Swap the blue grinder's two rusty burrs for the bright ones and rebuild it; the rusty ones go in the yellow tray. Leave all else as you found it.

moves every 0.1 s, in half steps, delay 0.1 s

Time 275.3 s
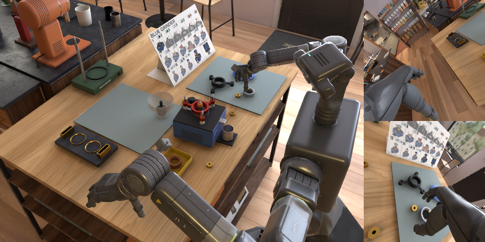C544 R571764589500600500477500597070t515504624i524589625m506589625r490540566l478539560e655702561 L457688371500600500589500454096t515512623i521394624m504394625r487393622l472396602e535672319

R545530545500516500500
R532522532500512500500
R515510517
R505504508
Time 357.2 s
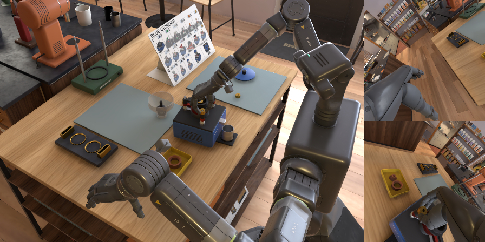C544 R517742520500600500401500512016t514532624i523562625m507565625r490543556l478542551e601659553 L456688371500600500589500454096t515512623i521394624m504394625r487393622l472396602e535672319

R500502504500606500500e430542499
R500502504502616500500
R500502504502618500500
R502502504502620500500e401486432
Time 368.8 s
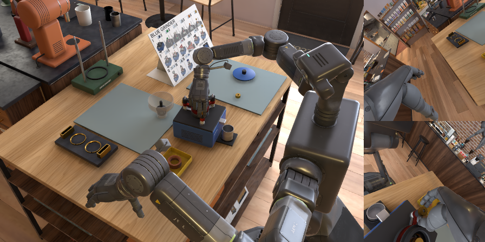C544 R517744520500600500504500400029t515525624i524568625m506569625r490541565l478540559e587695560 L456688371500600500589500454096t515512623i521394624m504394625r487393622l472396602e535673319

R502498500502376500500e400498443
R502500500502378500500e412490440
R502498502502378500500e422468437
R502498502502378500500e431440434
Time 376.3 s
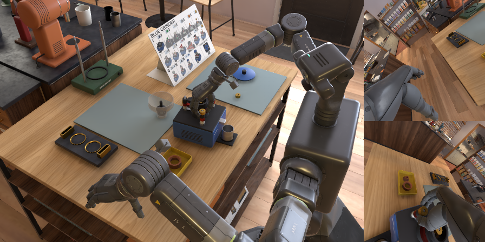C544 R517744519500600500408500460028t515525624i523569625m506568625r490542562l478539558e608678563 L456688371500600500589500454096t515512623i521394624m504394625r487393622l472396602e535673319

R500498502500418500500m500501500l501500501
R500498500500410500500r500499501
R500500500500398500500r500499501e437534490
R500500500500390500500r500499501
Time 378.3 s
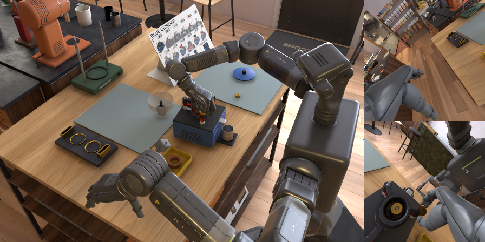C544 R517744520500600500595500468029t515525624i523568625m506569626r490540566l479539560e564686543 L456688371500600500589500454096t515512623i521394624m504394625r487393622l472396602e535672319

R502500502500504502500t500503500i500499500m500498500
R504500502500510500500t501507498i500500499m500500499r500500499l500500499
R504500502500546500500t501512496i499498498m500498497r500500497l500500497
R504498502500586500500t502516495i499495498m500495497l501500497e539502538
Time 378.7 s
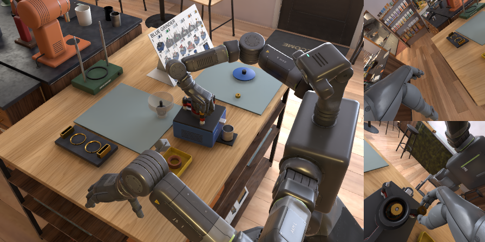C544 R517744520500600500593500463021t515529624i523565625m506564625r490540565l479539559e565686544 L456688371500600500589500454096t515512623i521394624m504394625r487393622l472396602e535672319

R506498502500612500500r500500497
R508498501500616500500t504516496i500493499m499495499r500500497l501501498e576496557 Le500500500
R508498501498618500500l500500498e586494556
R506496500498620500500r500500497l500500498e596490554
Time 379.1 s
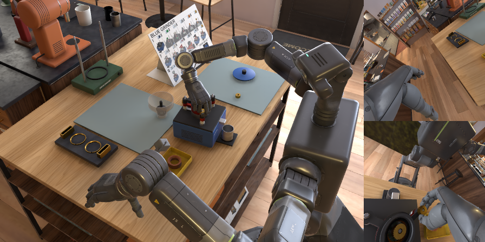C544 R517744520500600501545501411016t512531624i524563625m506561624r490540561l479540556e575687552 L456688371500600500589500454096t515512623i521394624m504394625r487393622l472396602e535672319

R506498500498618500500t507516495i499495498l500500498
R506498500500618502500t510515495r500501497l500501498e601476537
R508498499500618500500t514517495i498493498m500493497l500501498
R510496497498614500500t515515496i498492498m500494498l500501498e583450512
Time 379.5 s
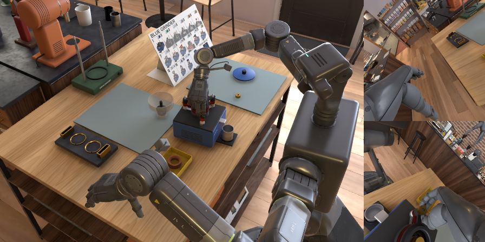C544 R516744520500600501467501406012t508534623i524563625m505560624r490540558l479540553e593684561 L456688371500600500589500454096t515512623i521394624m504394625r487393622l472396602e535673319

R510496495496600502500e558444498
R510496493498584502500i498490497r500501499l500501499e535434486
R507498491500574500500e512420471
R507498491500566500500e495406456
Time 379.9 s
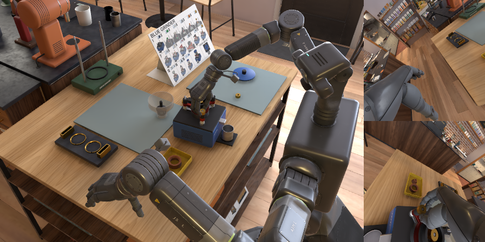C544 R517744521500600500416500445013t512533623i523564625m505559624r490541557l478541551e605673561 L456688372500600500589500454096t515512623i521394624m504394625r487393622l472396602e535673319

R507498491500560500500t511516495r499502499e484408447
R507498491500556500500e485432457
R505498490498552500500e488466475
R505498490498554500500e490500497
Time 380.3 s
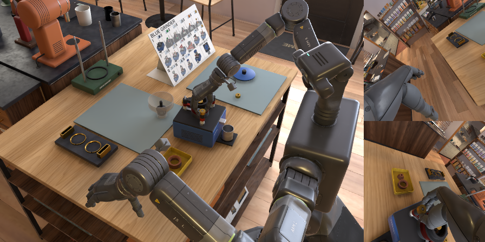C544 R517744521500600500401500487013t512533623i523564625m505559624r490543556l478542551e603657553 L456688372500600500589500454096t515512623i521394624m504394625r487393622l472396602e535672319

R505498490500568500500e485530515
R503498490500584500500t510515495i499488496e469548520
R501498490500598502500e445552512
R499498490500608502500e419526483
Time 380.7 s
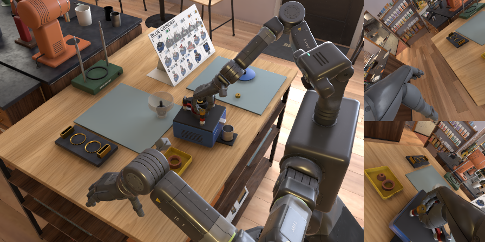C544 R518744521501600500405501531013t514533624i524564625m505558624r490543556l478542551e601662555 L456688372500600500589500454096t515512623i521394624m504394625r487393622l472396602e535672319

R499498490500616500500e401498455
R497496492500618500500e398484437
R496496494502618500500e401488432
R494498496502616500500i497487496m501497499
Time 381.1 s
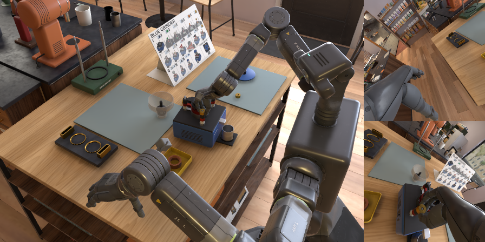C544 R518744520500600499454501589013t514533624i524564625m505558624r490543556l478542551e585664549 L457688371500600500589500454096t515512623i521394624m504394625r487393622l472396602e535672319

R494498496502618500500e420508441
R498498500500620500500t511515495i496489496e432508442
R502498502500620500500i495488496m500493497
R506498504500620498500e454522465
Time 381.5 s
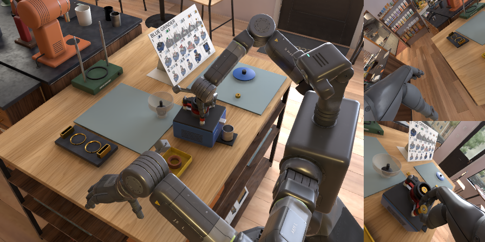C544 R517744519500600500540500592014t518533624i525562625m506563625r490543556l478542551e567665536 L456688371500600500589500454096t515512623i521394624m504394625r487393622l472396602e535672319

R504498502500592500500t504515496i497490497m500490496
R504498502500548500500t499515496
hold
hold
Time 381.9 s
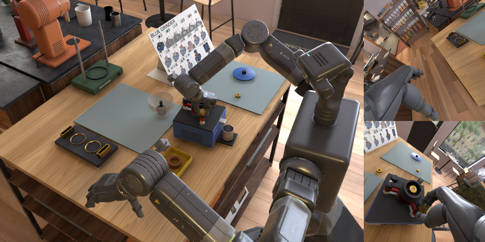C544 R517744520499600500574500567014t521532624i524562625m505560625r490543556l478542551e563668533 L456688371500600500589500454096t515512623i521394624m504394625r487393622l472396602e535672319

Rt498515495i498491497m500494497
R504498502500498498500t499507498i499496499m500497499
R504500502500490498500t501500500i500501500m501500500
R504500502500454500500t500499500m500501500
R504500502500416500500t500499500i500502500m500502500e525476510
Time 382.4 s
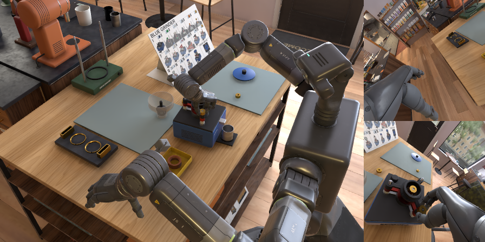C544 R517744520500600500567500574017t522530625i524564625m505560625r490543556l478542551e564667534 L456688371500600500589500454096t515512623i521394624m504394625r487393622l472396602e535672319

R502500502500394500500t499498500i500502500m500503500
R502500502500390500500t499497500i500503500m500504500
R500498502500390500500t496495499i500506500m500506500r500499502l500500502e555480538
R500500500500388500500t495496499i500506500m501505500r500498506l501498505
